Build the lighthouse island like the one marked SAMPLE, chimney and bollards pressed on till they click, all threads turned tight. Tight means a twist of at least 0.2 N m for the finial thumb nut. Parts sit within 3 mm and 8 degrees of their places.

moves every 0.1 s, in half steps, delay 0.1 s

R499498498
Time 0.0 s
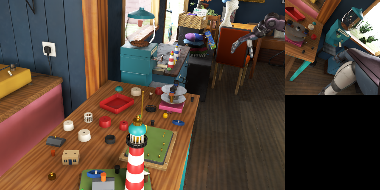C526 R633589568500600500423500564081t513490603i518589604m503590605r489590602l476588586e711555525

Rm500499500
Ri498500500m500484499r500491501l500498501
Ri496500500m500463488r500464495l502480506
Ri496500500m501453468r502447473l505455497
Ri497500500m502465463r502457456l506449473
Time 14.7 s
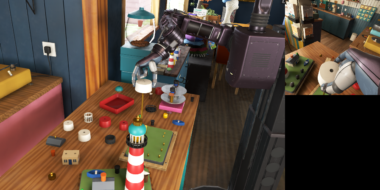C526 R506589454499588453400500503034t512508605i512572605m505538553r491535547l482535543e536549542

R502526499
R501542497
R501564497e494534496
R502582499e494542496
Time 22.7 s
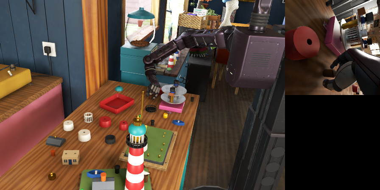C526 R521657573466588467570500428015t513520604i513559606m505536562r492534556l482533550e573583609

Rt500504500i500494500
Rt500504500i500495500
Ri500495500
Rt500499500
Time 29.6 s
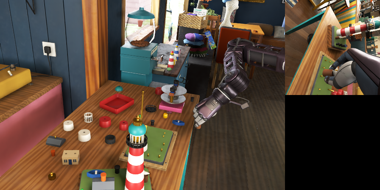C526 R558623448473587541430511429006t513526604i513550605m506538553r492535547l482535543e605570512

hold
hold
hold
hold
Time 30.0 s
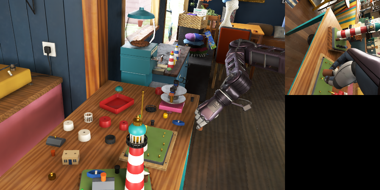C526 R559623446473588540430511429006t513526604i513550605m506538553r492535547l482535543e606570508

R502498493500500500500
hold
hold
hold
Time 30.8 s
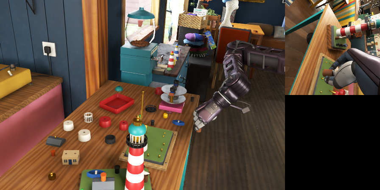C526 R557624445476588542425511434006t513526604i513550605m506538553r492535547l482535543e603571506

R457530475500538500500e434496445
R454530478500538500500e438484443
R452528483499538503500e443480439
R449528486499540503500e447476438
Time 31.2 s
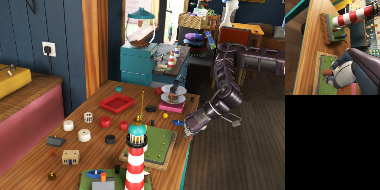C526 R547631440490588547410511458006t513526604i513550605m506538553r492535547l482535543e587569492

R445528489499540504500e451476437
R444526492499538504500e457478437
R441524495500538506500e461484437
R440524498500538506500e465490436
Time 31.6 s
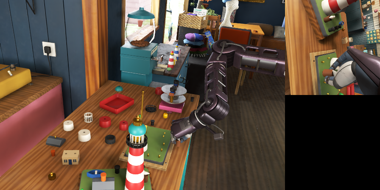C526 R537636439499588548402509481006t513526604i513550605m506538553r492535547l482535543e580566483

R437526501500538506500
R434526506499538509500e470496432
R433526508499538509500e475502428
R433520508501536510500
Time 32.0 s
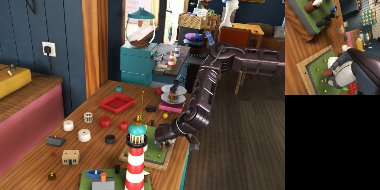C526 R524642440508588546400505508006t513526604i513550605m506538553r492535547l482535543e574566470

R446518508503530508500
R458512508502522506500
R478506503501512504500
R494502500
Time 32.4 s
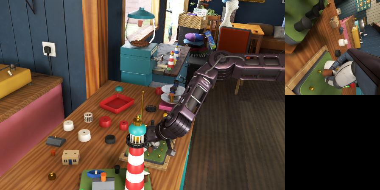C526 R513645441513588545404500528006t513526604i513550605m506538553r492535547l482535543e571571458

hold
hold
hold
R500502500499504498500
R501504502501506496500
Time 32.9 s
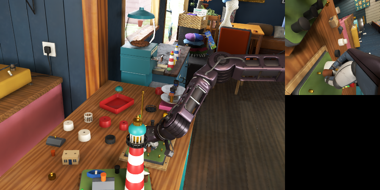C526 R513646441513588545404500528006t513526604i513550605m506538553r492535547l482535543e571571458

R501506502501508496500
R501508502501508496500
R500510500
R502512499
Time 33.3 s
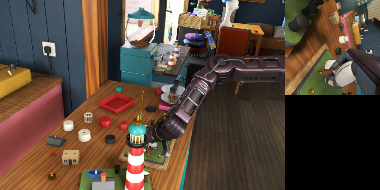C526 R513647442518588544406503533006t513526604i513550605m506538553r492535547l482535543e571574456

R501512497
R502512499
R501514497
R501516497
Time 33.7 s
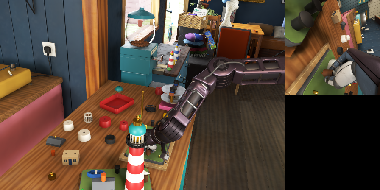C526 R513650442519588544406503533006t513526604i513550605m506538553r492535547l482535543e571575455

hold
R502504499
hold
hold
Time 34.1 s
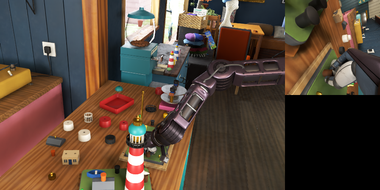C526 R513652442519588544406503533006t513526604i513550605m506538553r492535547l482535543e571577454

hold
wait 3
R502496499
hold
hold
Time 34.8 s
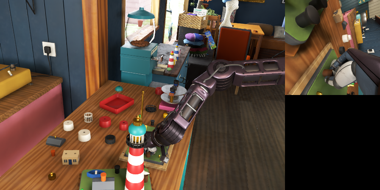C526 R513652442519588544406503533006t513526604i513550605m506538553r492535547l482535543e571577455

hold
Rt501507498i501493498
R501498497500502500500t500501500i500499500
Rt500498500i500502500
Rt500496500i500504500
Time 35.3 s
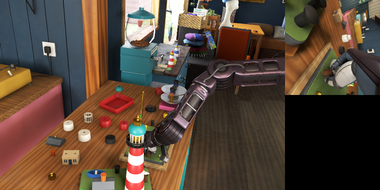C526 R513652442519588544406503534007t513524604i513551606m506538553r492535547l482535543e571577454

Rt500494500i500508500m500500502r500500501l500500501
R503498497t500494500i500508500m500497504r500498503l501498502
R501486491t500498500i500505500m500498506r500499505l500498504
R497472484500498500500m500499506l500499503
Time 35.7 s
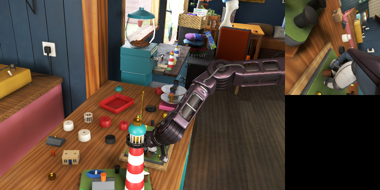C526 R513652442519588544406503534016t513519604i513558605m506537555r492535548l482534544e571577454

R495462479m500501505r500500502l500500502
R496456476r500500502l500500501
R500448470m500501502l500500501e496464489
R507446466l500500501e493456481
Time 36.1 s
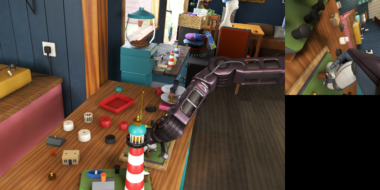C526 R512645439519588544406503533016t513519604i513560605m506536561r492534552l482533547e570573453

R508450468r500500503l501500503e495452479
R507458472
R505474483
R504490492
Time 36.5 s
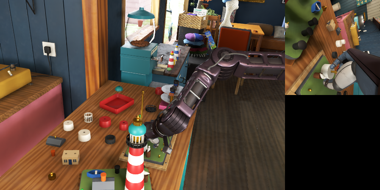C526 R513636433519588544406503533017t513519604i513560605m506537562r492534555l482533550e570565450

hold
hold
hold
R507486495497500503500e501478502
R513474495493500505500e503458509
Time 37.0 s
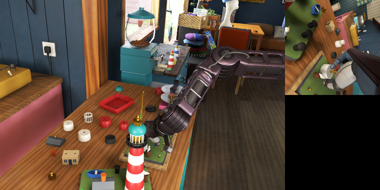C526 R513634432519588544406503533017t513519604i513560605m506537562r492534556l483533550e570564450

R529472505486500507500e509450539
R545480518478500510500t500494500i500506500e517450568
R555490532470500512500t500482500i500518500e526460593
R560498538467500514500t500482500e534476605
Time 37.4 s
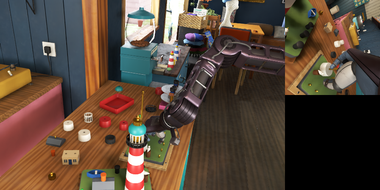C526 R519630434513593533405501533021t513516604i513563606m506537562r492534556l483533550e573553462

R557506544467498514500e542490608
R554510545467498514500t500495500
R547512543467498514500e557524609
R540514543467496516500e565542607
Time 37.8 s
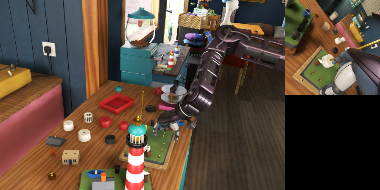C526 R529631441504599514405500532044t513501604i513577605m506537562r492534556l483533550e579552478

R531518546467496516500e573554602
R520518546469496515500e574556586
R509514539475496513500
R504510528482496510500
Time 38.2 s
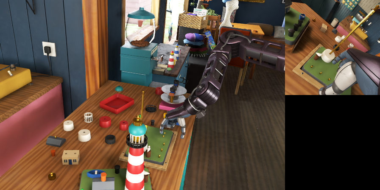C526 R535635451493599489404497529044t513500605i513578605m506537562r492534556l483533550e596563501

R500506513492498507500
hold
hold
R499498498500500500500
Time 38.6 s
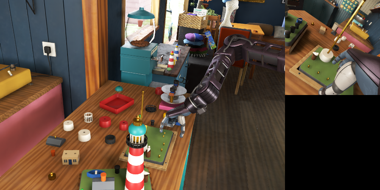C526 R535636454489598483404494528044t513500605i513578605m506537562r492534556l483533550e598565503

R502498499
hold
B502498500
B508492500
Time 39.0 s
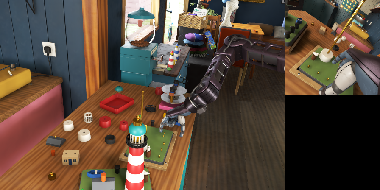C526 R535636454489598483404494528044t513500605i513578605m506537562r492534556l483533550e598565504

B516483500
B524474501
B532467501
R495504504 B538462501
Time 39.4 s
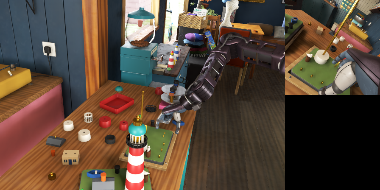C526 R529636460489598483404494528044t513500605i513578605m506537562r492534556l483533550e593565510

B542457501
B544454501
B545453501
B544455501
